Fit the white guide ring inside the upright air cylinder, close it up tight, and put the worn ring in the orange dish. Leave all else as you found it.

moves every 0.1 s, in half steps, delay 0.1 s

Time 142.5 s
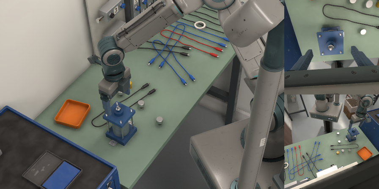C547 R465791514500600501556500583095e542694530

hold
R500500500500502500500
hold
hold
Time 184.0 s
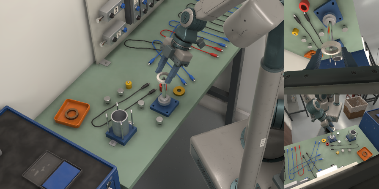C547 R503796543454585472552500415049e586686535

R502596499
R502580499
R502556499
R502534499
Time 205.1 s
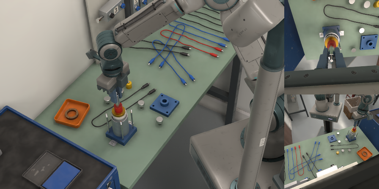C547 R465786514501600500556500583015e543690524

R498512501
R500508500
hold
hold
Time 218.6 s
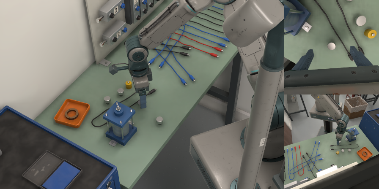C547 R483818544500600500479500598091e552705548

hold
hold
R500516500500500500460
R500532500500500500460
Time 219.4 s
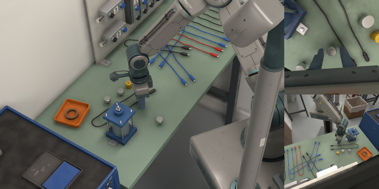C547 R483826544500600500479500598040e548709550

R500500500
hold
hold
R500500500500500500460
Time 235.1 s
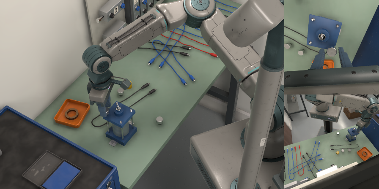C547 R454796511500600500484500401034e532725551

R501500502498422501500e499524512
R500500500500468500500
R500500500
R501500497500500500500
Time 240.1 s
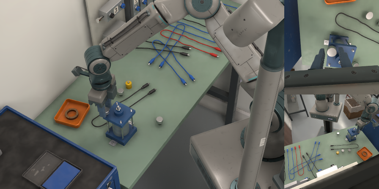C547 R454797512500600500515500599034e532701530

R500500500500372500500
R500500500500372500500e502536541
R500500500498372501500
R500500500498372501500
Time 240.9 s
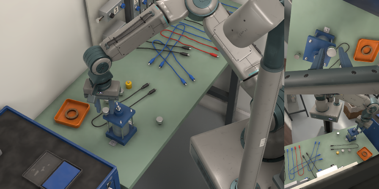C547 R454797512500600500400500493034e533716545

R500500500498372501500
R500502500498372501500
R500500500500372500500e497538521
R499500498500372500500
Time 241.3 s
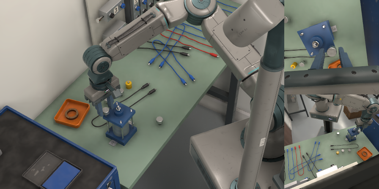C547 R454797512500600500434500425034e532722549

R500500500500372500500e498538519
R501500502498380501500
R502500499498422501500
R500500500500468500500
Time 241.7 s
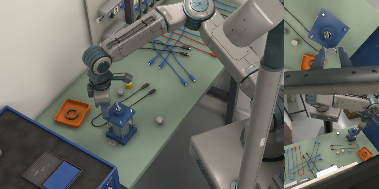C547 R454797512500600500524500403034e531730553

hold
hold
hold
hold
hold
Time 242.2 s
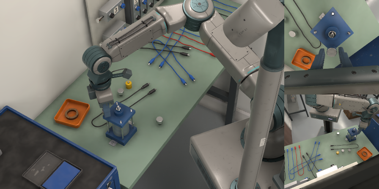C547 R454797512500600500530500405034e531730553

R502500499
hold
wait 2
R500500500500550500466e501492497
R500500500500600500500
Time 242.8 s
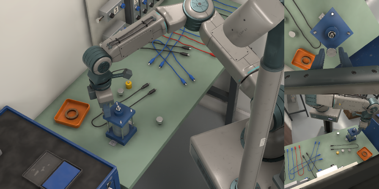C547 R455797512500600500519500402024e531730553

R500500500500626500500e504468485
R500500500502628499500
R500500500502628499500e502464481
R500500500502628499500
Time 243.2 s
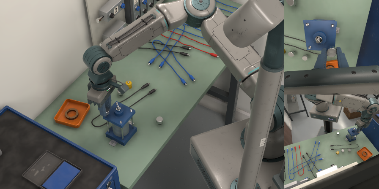C547 R454797511500600500436500423023e532722550

R500500500502628499500
R500500500502628499500e501462473
R501500502501628497500
R501502502501628497500
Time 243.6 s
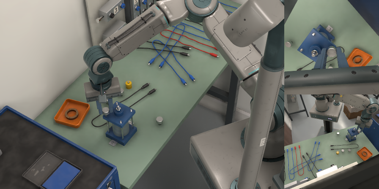C547 R454797511499600500400499502023e533715545

R503502501501628497500e499462465
R502502499501628497500
R502502499501628497500e496468464
R502502499501630497500
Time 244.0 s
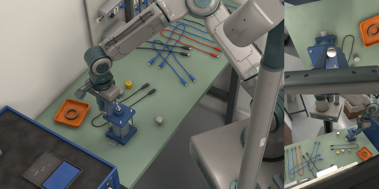C547 R454797511499600500439499579023e533707537

R502502499499630498500
R502502499499628498500e495472461
R502502499499628498500
R502502499499628498500
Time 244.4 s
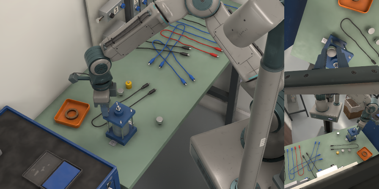C547 R454797512499600500524500597023e532700529

R502502499499628498500e493478461
R502502499499628498500
R502502499499628498500
R502502499499628498500
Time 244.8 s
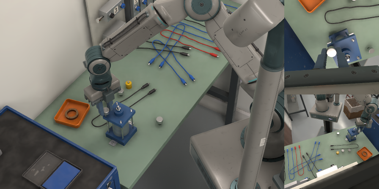C547 R454797512499600500591501542023e531696520

R502502499501628497500e493486461
R502502499501628497500
R502502499501628497500
R502502499501620497500
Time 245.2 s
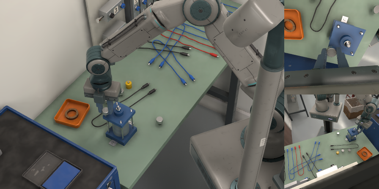C547 R454797512499600500594501465023e530693514

R502502499499578498500
R502502499499532498500
hold
hold
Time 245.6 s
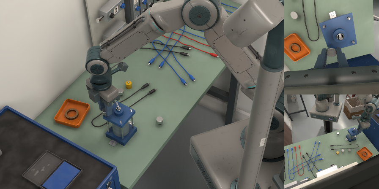C547 R454797512499600500568501427023e529692508

R502502499499458498511e501506521
R502502499499416498500
R501502502500392500500
R498500501498392501500
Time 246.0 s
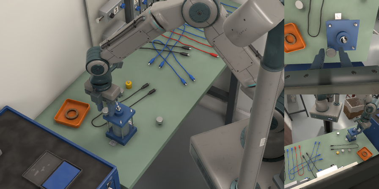C547 R455798512500600500594500465034e530693513

R499498498498394501500
R500498500500394500500e506516537
R501500502500392500500
R500500500500394500500
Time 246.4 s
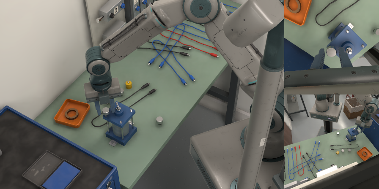C547 R455797511500600500592500538034e531696520

R500500500498394501500
R500498500498400501500
R501500502500434500500
hold
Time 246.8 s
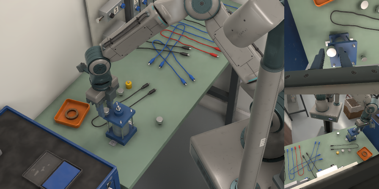C547 R455797512500600500551500586034e532699526

R499500498500496500500
hold
hold
R502500499500542500466e498494492
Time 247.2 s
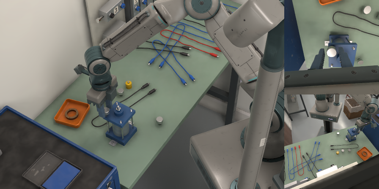C547 R454797512500600500549500587034e531699526

R502500499500584500500
R500500500502606499500
R500500500502606499500
R500500500502606499500e496486469
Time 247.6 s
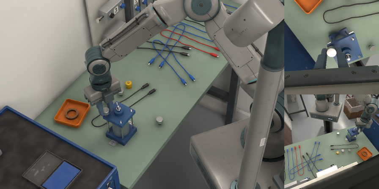C547 R454797511500600500592500540023e531696520

R500500500502606499500
R500500500502606499500
R503500501501606497500
R503500501501608497500
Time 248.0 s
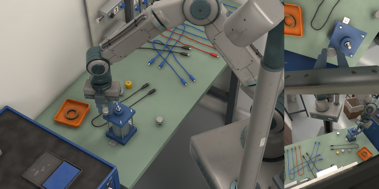C547 R454797511499600500595501467023e530693513

R503500501501600497500
R502500499499566498500
hold
hold
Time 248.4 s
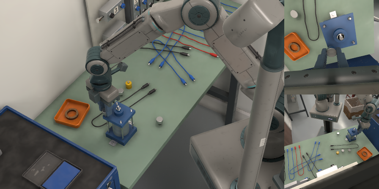C547 R454797511499600500569500427023e529692509

hold
R502500499499500498517
hold
hold
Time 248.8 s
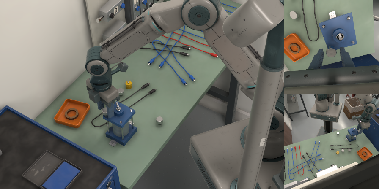C547 R455798511500600500569500427040e529692509

hold
R501486502500494500500
R503464501500486500500
R513446505500468500500e533480509
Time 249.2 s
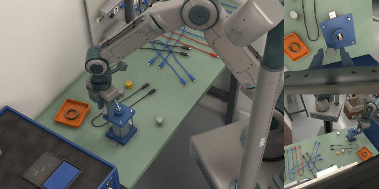C547 R455796512500600500570500429040e529692509

R533444509500444500500
R559462516500420500500
R580484520500402500500
R591508523498392501500
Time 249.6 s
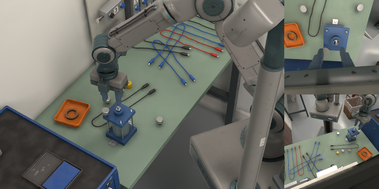C547 R465787514500600500597500474040e541685511

R593526522498388501500
R588538522500386500500e555490532
R583548520500386500500
R578556520500386500500
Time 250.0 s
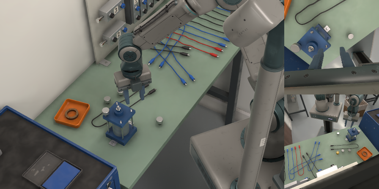C547 R483794519500600500586500550040e553682517

R576564519500386500500
R565572516500388500500
R555582514499390498500e503536567
R537580509499410498500
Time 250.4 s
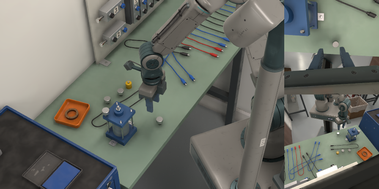C547 R496808523500600500525500597040e557686528

R520568504500440500500
R507544501500470500500
R502520499
R501504502500498500500
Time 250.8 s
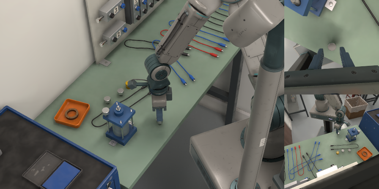C547 R499818523500600500497500600040e553691534

R500500500
hold
R500502500
R500516500
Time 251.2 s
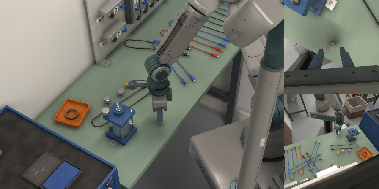C547 R499819523500600500497500600040e553691534

R500530500
R500538500
R500534500
R501520502
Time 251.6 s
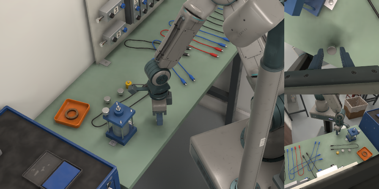C547 R499825523500600500497500600040e548695536

hold
R500500500
hold
hold
R500500500500500500460
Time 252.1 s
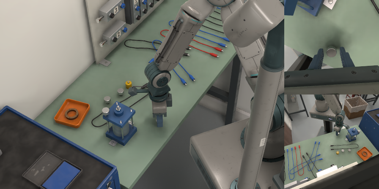C547 R499826523500600500497500600040e548695536

hold
hold
hold
R500488500500488500500
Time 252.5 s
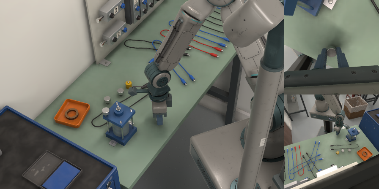C547 R499826523500600500497500600023e548695536

R500468500500464500500
R497450499501436502500
R492444497501410502500e549496523
R487444495500394500500
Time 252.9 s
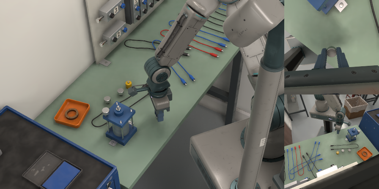C547 R498818523500600500458499591023e555693538

R483448497500388500500
R482450495500388500500
R480452494500388500500
R477454493500386500500e521532539
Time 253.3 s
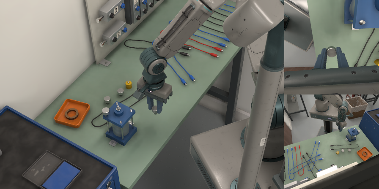C547 R495807522500600501406500534023e562696544

R474456492498386501500
R473456491498388501500
R473458491500388500500
R471460490500388500500
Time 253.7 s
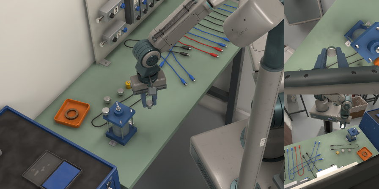C547 R489798520500600500409500457023e563703551

R468462489500386500500e481544531
R464462489500386500500e474548530
R461464488500388500500e467546524
R458474487500392500500e462544518
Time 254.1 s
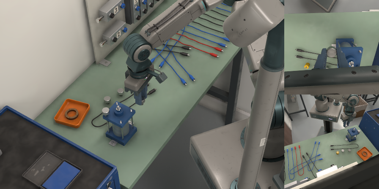C547 R482791518500600500467500406023e558712557

R458488487500396500500e456546514
R466508489500412500500
R479528492498436501500
R492532497498462501500
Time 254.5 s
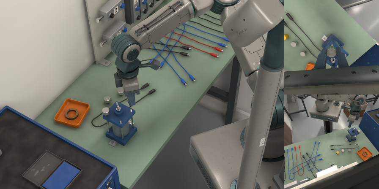C547 R475791515500600500527500404023e551721559

R500520500500482500500
hold
hold
hold
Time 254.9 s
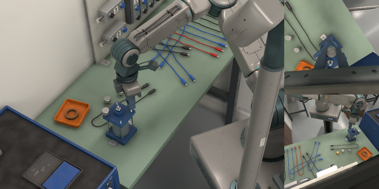C547 R475794515500600500535500406023e550723560

R500504500
R500510500
R500514500
R500514500500508500500
R500508500500550500500e500490496
